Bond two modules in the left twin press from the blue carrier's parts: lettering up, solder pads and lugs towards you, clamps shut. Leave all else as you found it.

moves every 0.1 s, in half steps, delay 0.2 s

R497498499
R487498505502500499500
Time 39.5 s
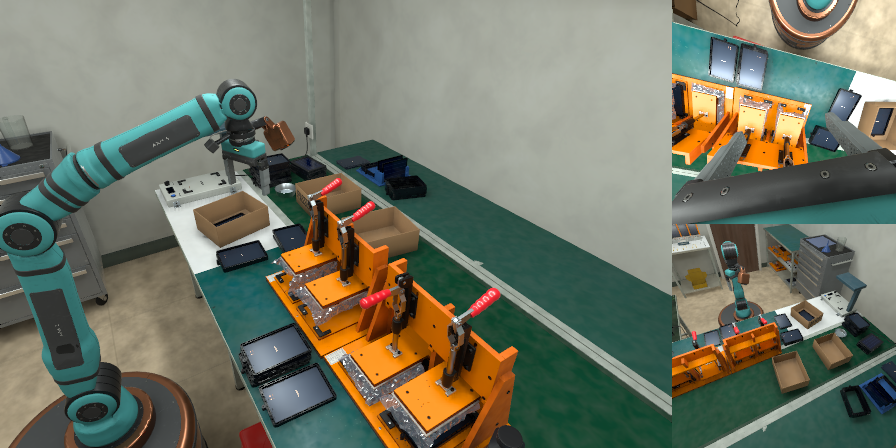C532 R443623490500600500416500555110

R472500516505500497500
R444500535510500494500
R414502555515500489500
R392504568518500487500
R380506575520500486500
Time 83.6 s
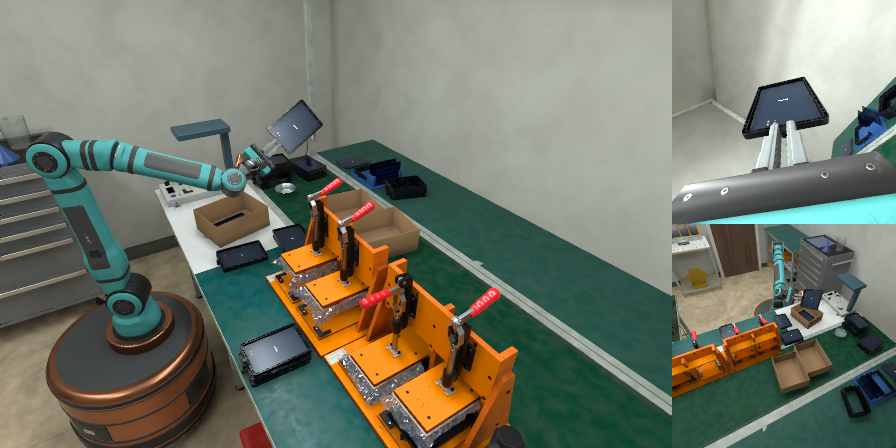C532 R447633602561464571566572480010

R444458368486520469500
R445462367485522470500
R449468365486524471500
R451476364484524472500
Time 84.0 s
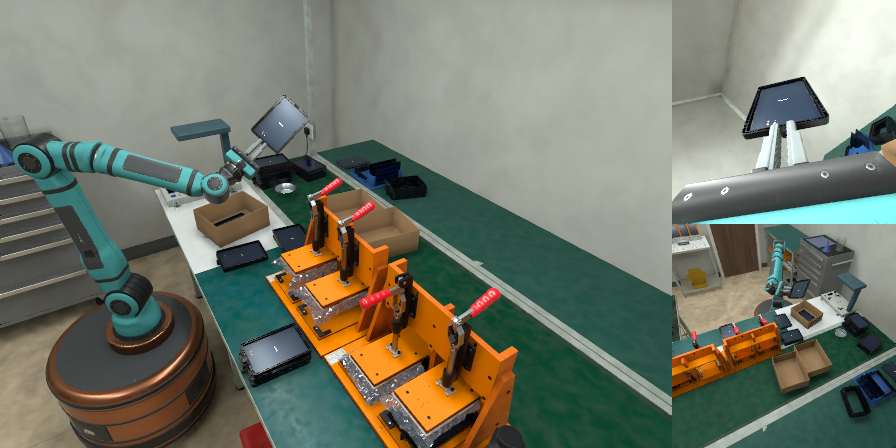C532 R438625581561459568575558468010

R455484360484524472500
R461492358483526475500
R466500355483526480500
R472510354483526482500
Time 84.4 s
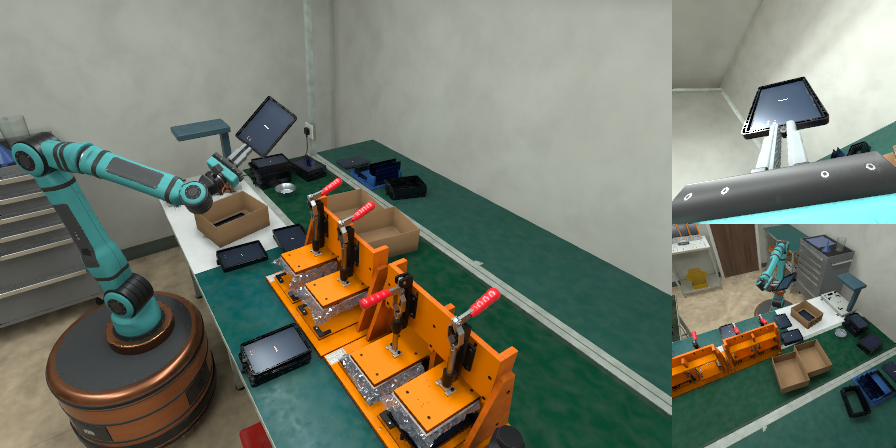C532 R429621558562456564578542453010

R477518354485526486500
R484526354486526488500
R487530355488524491500
R492538356487522494500
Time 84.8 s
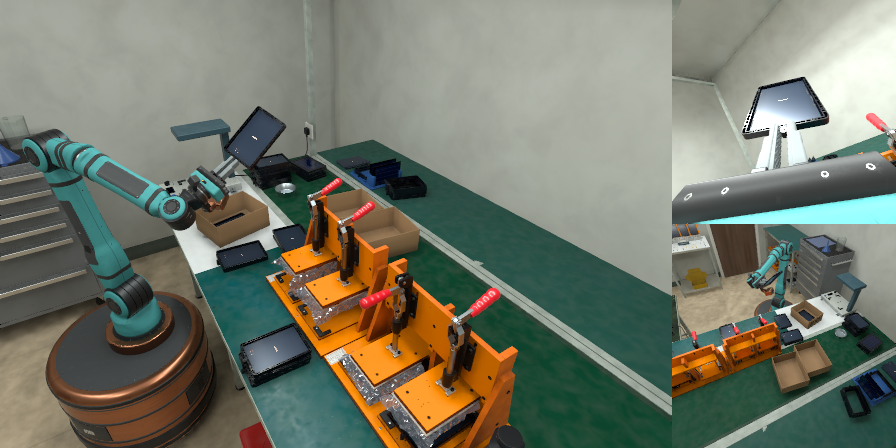C532 R424623535567456560574528438010

R495544357489522497500
R498548358490520499500
R499552359491520501500
R500558361492518502500
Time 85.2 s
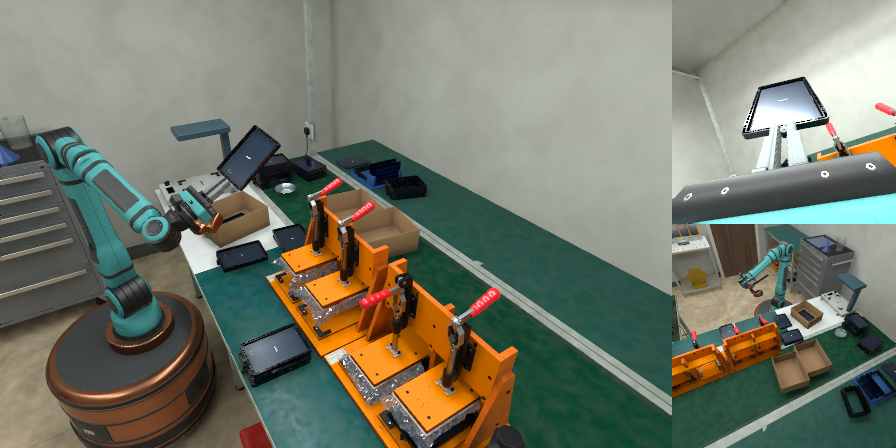C532 R422629511573458555566520427010

R501562363492518502500
R502566365493516504500
R504570368494514506500
R506574371493514509500
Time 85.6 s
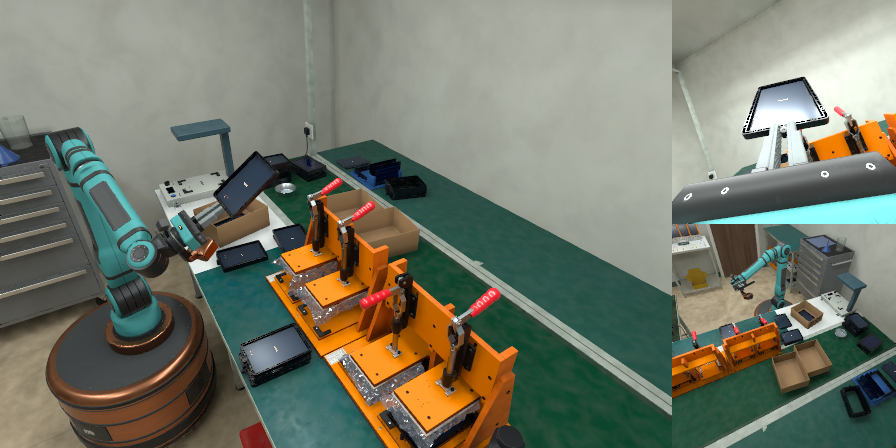C532 R422639489578462549558516420010

R508578375494512510500
R509582377494512510500
R511586380493510511500
R513590384493508511500
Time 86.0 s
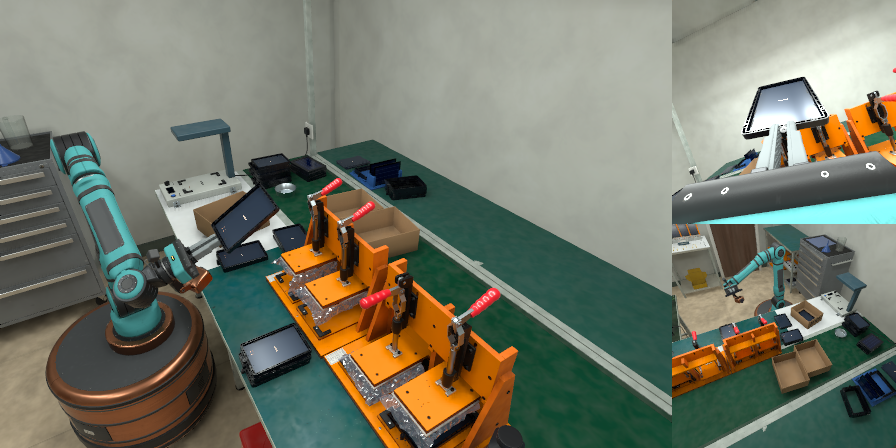C532 R423651467584468544551515415010

R516592389492508514500
R520596391492506514500
R523600396491506517500
R527604400490504518500
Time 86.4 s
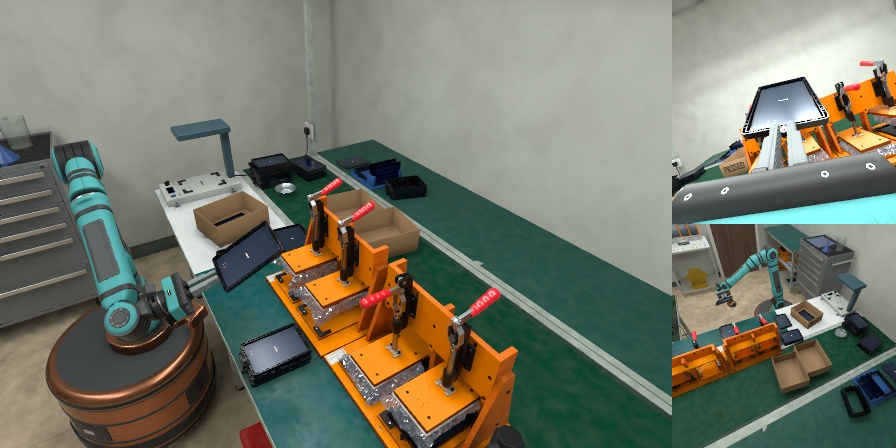C532 R425666448588476541545515412010

R532606405488502519500
R538608411486500520500
R543610415485498518500
R547610419482498520500
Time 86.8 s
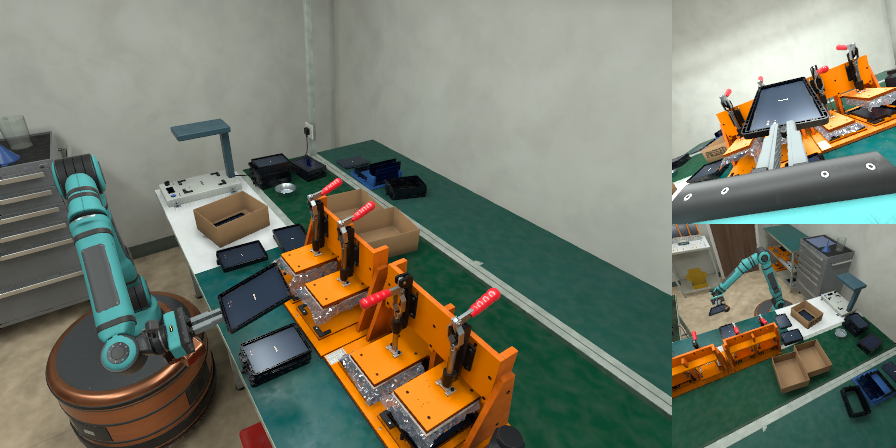C532 R429684431591488540542514410010

R552612423480496521500
R556612430477496520500
R560608437477494520500
R558596445478494518500
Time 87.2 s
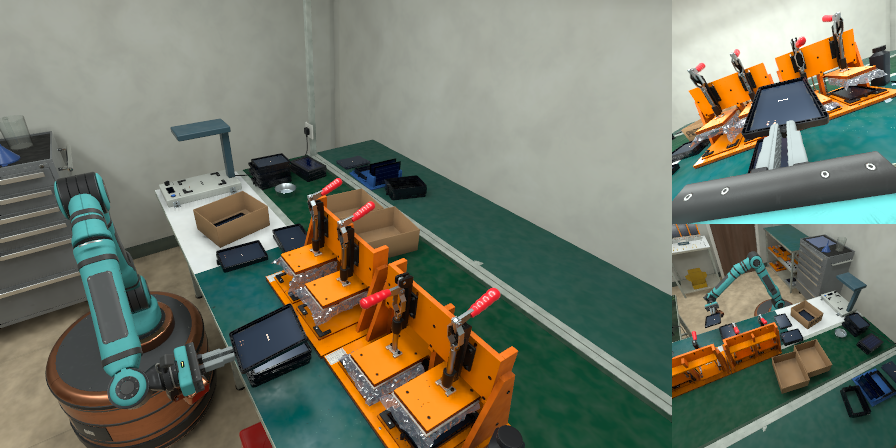C532 R437702417590503543542510410010

R551578456481494516500
R537558469485496511500
R525538479488498507500
R515522486
